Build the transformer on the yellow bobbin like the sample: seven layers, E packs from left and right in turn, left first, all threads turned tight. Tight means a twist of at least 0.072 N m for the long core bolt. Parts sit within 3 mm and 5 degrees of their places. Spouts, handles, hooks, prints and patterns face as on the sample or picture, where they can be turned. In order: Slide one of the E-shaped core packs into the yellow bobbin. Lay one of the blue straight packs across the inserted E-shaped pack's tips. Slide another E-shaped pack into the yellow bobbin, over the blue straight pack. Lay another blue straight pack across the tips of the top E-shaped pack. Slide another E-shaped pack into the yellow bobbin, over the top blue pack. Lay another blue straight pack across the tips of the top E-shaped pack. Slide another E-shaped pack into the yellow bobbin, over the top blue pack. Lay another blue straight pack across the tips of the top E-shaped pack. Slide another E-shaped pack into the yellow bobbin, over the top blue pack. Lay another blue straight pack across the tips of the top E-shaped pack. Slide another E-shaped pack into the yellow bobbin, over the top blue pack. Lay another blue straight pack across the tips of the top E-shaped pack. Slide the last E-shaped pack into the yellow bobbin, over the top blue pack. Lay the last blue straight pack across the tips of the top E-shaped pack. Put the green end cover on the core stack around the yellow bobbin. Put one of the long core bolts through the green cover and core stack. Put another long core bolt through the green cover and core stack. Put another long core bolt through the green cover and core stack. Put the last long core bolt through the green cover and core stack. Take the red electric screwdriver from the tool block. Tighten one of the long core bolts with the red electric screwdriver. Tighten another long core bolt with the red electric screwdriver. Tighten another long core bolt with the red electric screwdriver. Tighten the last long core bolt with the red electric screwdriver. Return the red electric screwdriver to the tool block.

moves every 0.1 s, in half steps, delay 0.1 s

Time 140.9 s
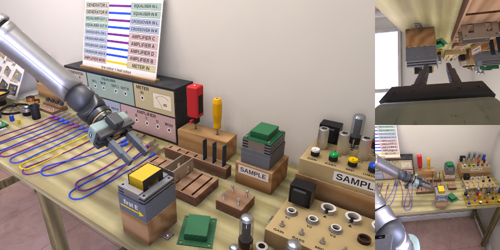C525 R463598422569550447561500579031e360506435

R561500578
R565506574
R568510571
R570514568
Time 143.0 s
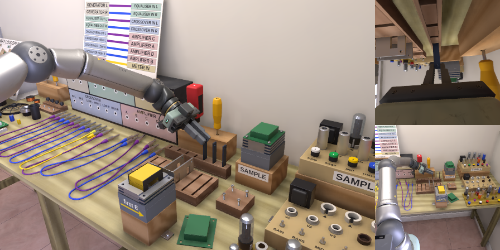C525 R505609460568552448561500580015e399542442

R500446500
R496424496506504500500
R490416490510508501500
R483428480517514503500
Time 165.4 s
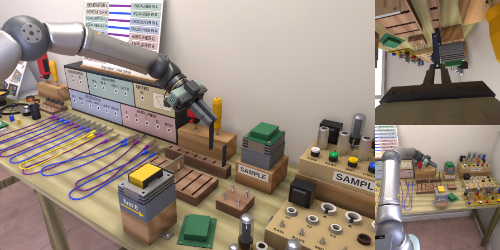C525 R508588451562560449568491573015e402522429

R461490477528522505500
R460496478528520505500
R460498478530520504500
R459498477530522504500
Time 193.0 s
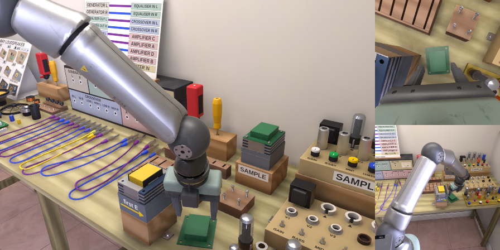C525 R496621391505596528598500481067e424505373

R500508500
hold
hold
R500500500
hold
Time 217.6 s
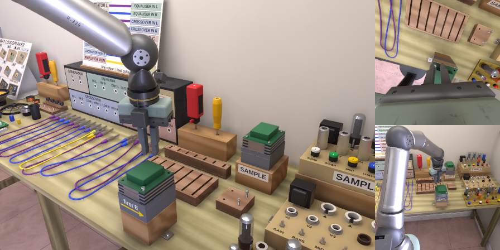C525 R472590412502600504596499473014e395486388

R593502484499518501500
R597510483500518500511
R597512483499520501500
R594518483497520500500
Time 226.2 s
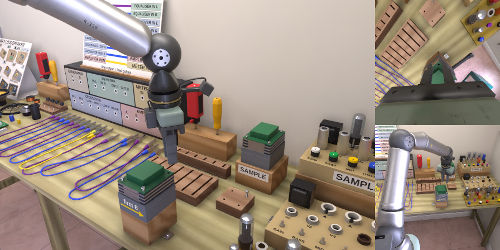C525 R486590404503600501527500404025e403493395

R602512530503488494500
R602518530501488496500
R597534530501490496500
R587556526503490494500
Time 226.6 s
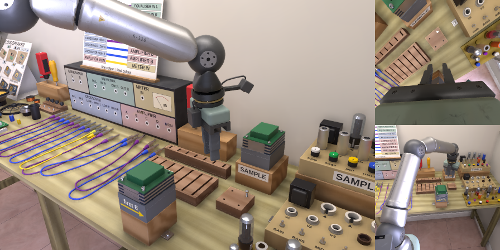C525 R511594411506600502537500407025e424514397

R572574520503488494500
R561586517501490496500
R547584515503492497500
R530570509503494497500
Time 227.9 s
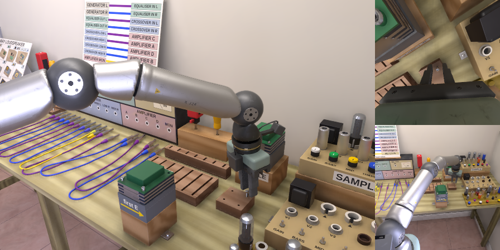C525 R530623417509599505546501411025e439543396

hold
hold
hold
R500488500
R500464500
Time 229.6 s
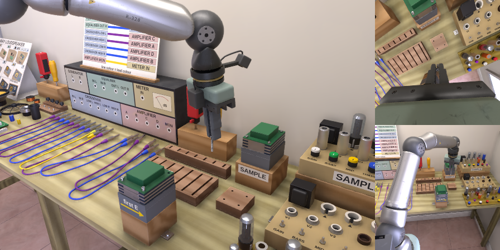C525 R502580408509599506552500414008e408496392

R412508476499496501500
R426516479
R449524484500498500500
R476532493
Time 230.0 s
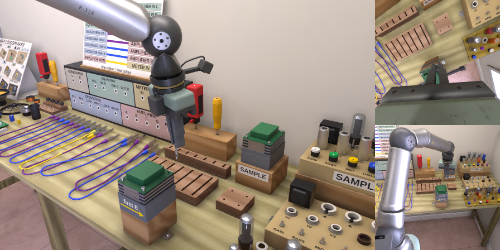C525 R484583403509599506554500416008e396487388

R493530499
R500516500
hold
hold
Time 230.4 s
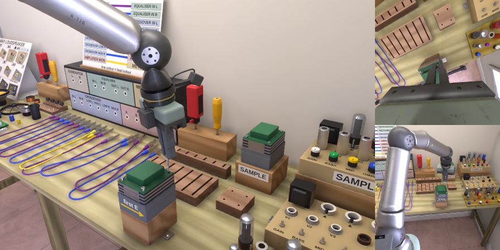C525 R482587402509599506554500416008e397487388

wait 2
R500502500
R500504500
R500506500
R501508499
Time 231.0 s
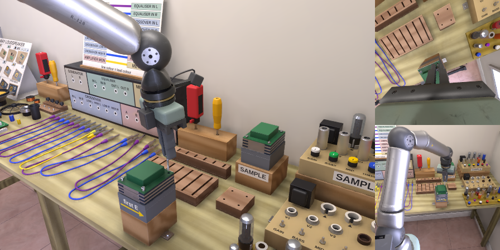C525 R482588402509599506554500416008e397487389

R501510499
R500510500
R499510501
R500510500
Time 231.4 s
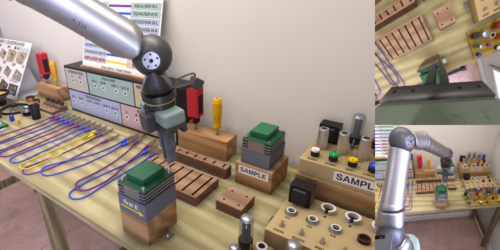C525 R482590402509599506554500416008e398488389

R500510500
R500510500
R500510500
R500510500
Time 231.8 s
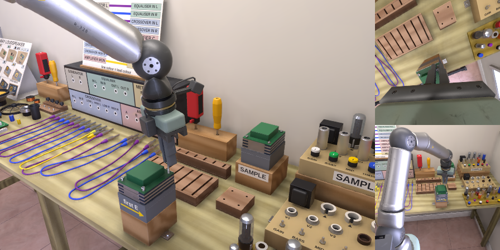C525 R482592402509599506554500416008e399489389

R500512500
R500512500
R500510500
R500510500
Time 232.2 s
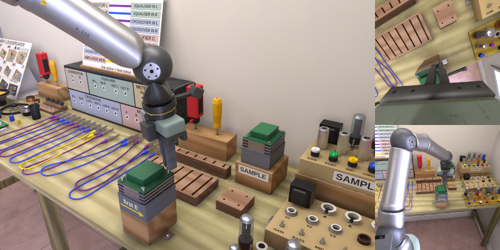C525 R482595402509599506554500416008e400489390

R500510500
R500510500
R500508500
hold
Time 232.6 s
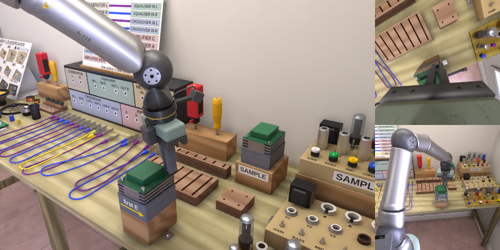C525 R482597402509599506554500416008e401490390

hold
R500502500499500501510
R500502500499500501507
R501500501500500500500
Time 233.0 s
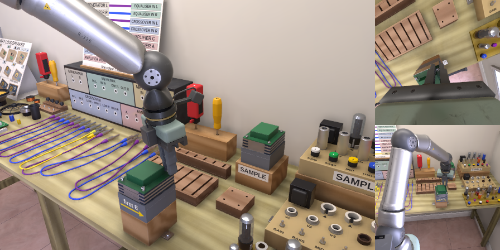C525 R482597402509599505554500416018e401490390

hold
R500484500
R499458501
R502446524503496497500
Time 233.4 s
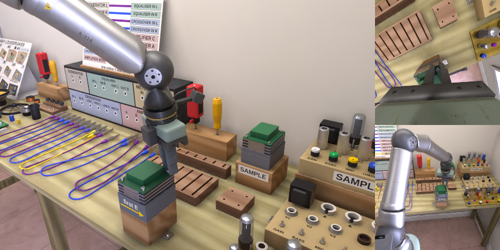C525 R482595402509599505554500416015e400489390

R507452562507492493500
R510464590510488490500
R507474602511486489500
R509480606513486490540e493506527
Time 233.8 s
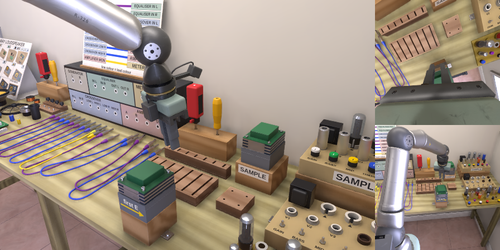C525 R484586415513599511559501419015e397488391

R509480609513484490540
R509480609511484489540
R509480606513486487521
R509480609513486487500
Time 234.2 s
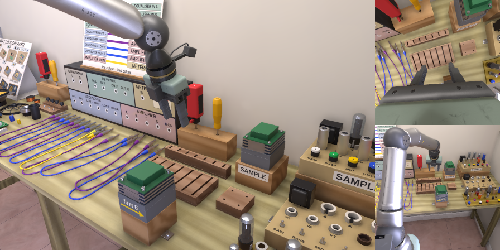C525 R486580441520595522569502428076e396490398

R510478607511486489500
R513482607513486490500
R514486606513486490500
R517488606510488490500
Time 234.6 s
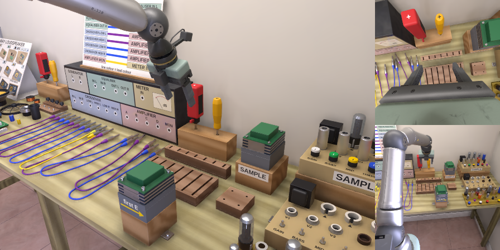C525 R488576466525591533577502436076e399496405

R520490606510490490500
R518494590508492491500
R517496566506494494500
R512496539503496497500
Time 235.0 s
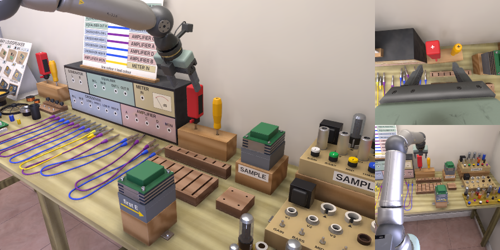C525 R492574485528587540581501442076e403503411

R506498517
hold
R500500500
hold
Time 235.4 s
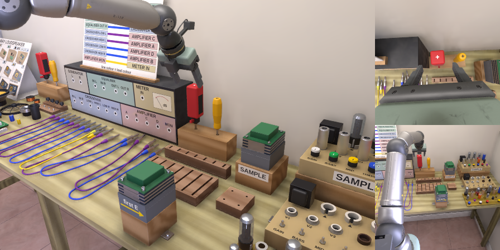C525 R494574491528587541582501443076e405507414

hold
hold
R506518508
R512538517501500499500
R517554522
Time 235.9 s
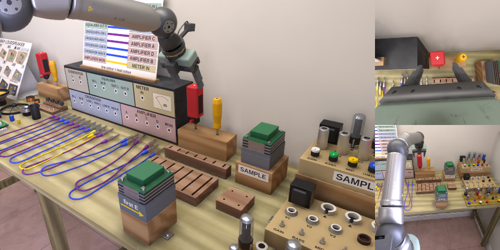C525 R494577492528587541582500443076e406508415

R519554524
R519556524
R517550522
R514538517
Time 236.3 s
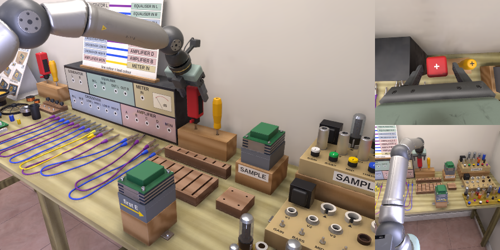C525 R499590498528586542582500443076e412520420

R510530513
R504516507
R501506504
hold
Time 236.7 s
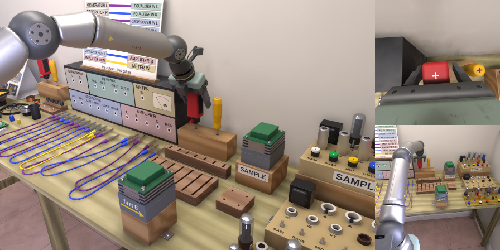C525 R500594500529586542582500443076e413524421

R500500500
R499498499500500500460
R500498500500500500460
R500500500500500500460
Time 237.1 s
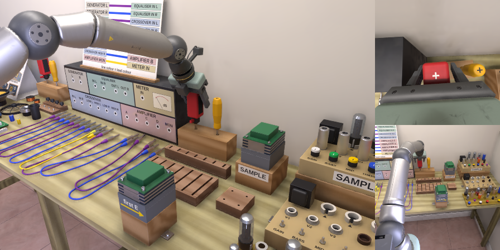C525 R500594500529586542582500443052e413524421

R500502500500500500460
R500498500500500500490
R500476500500500500490
R500446500500500500490
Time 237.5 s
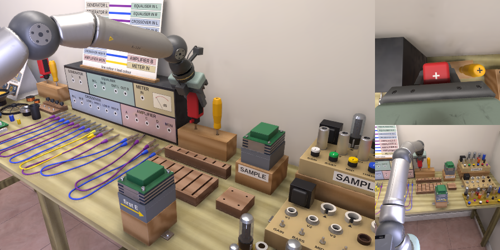C525 R500594500528586542582500443042e413524421

R500414500
R499402496500498500500
R491402478500496500500
R482412458500492500500
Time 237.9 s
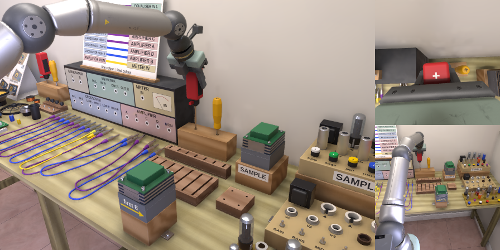C525 R500575499528586542583500444042e412520420

R474422444500490500500e467428459
R469432431500488500500
R468448418500486500500
R467464410500486500500
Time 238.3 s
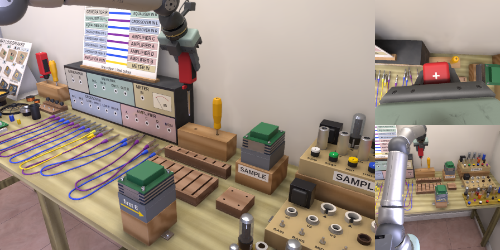C525 R493558483524586545588500452042e404500406

R466480409499486501500
R466488406499486501500
R467492402499486501500
R466492403500486500500
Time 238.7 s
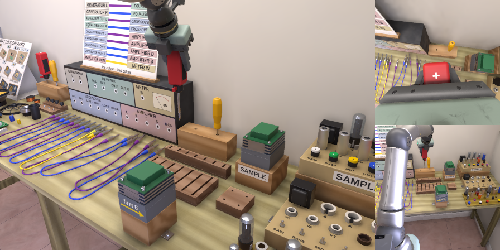C525 R485555462519586547592500462042e396488391

R466492403500486500500
R466492403499486501500
R466492403499486501500
R467492404499486501500
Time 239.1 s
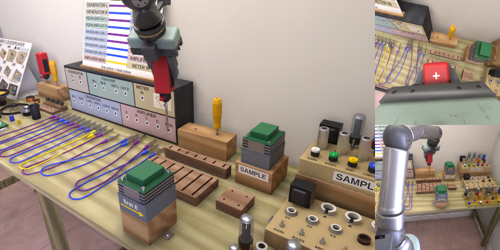C525 R479553443515586549596500471042e390482382

R466490403499486501500
R467492407500486500500
R473500421500488500500
R481510439499490501500
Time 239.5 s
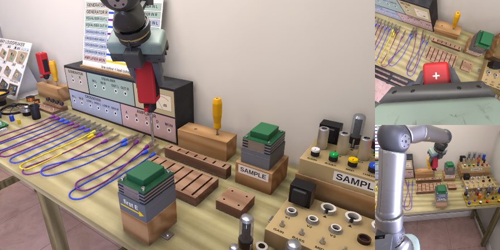C525 R470552420509586550598500482042e381476371

R490522465
R495526482
R500518494
R500506497
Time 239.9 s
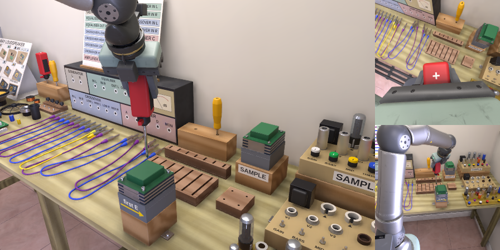C525 R469557415508586550599501484042e380476369

hold
hold
hold
R500502500499500499500
R500506503
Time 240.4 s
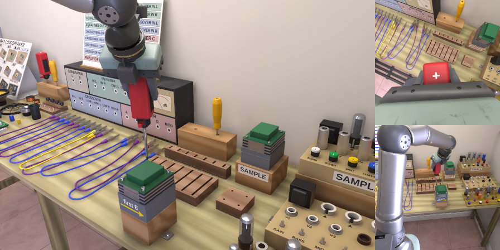C525 R469557415508587550599500484042e381476370

R500506503
R500506500
R499508499
R501510499
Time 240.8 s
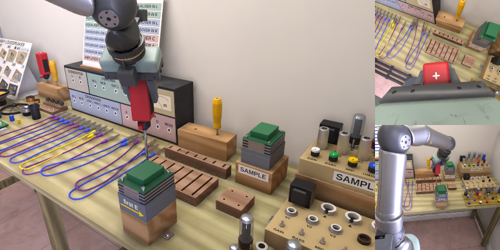C525 R469559415508587549599500484042e381477370

R500512500
hold
R501512501
R501512501
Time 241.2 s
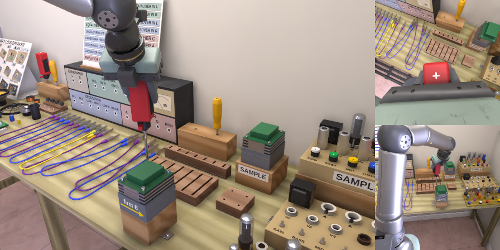C525 R469559415508587549599500484042e381476370

hold
hold
hold
hold
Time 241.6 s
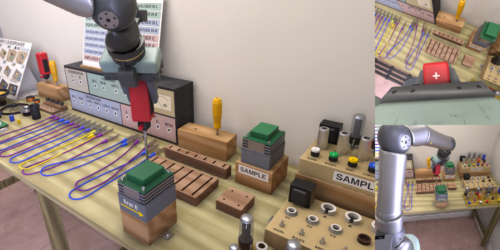C525 R469559415508587549599500484042e381477370

hold
R501512501
hold
hold
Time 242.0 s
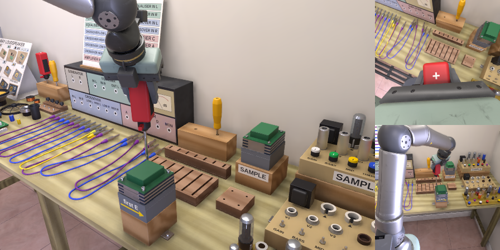C525 R469559415508587549599500484042e381477370

hold
hold
hold
hold
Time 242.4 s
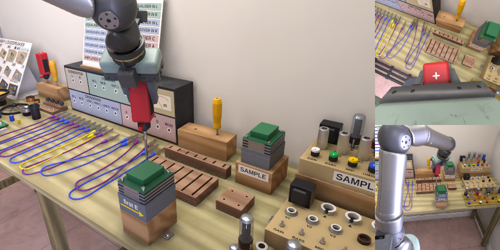C525 R469559415508587549599500484042e381477370

hold
R500510500
hold
hold
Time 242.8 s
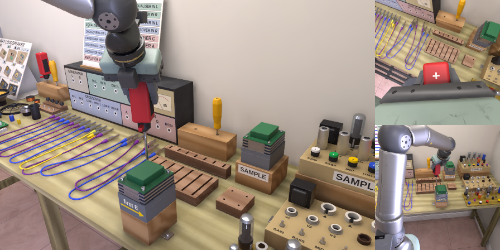C525 R469560415508587549599500484042e381477370

hold
hold
hold
hold
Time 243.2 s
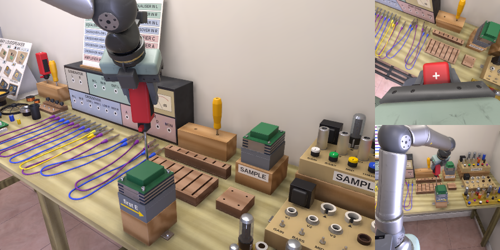C525 R469560415508587549599500484042e381477370

hold
hold
hold
hold
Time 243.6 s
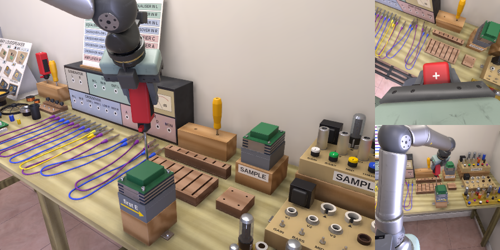C525 R469560415508587549599500484042e381477370

hold
hold
hold
hold
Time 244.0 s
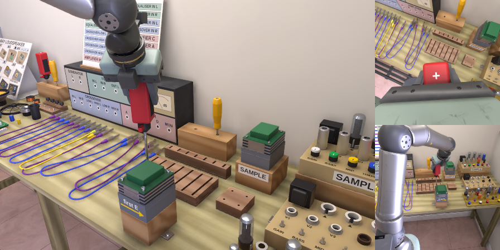C525 R469560415508587549599500484042e381477370

R500508500
hold
hold
hold
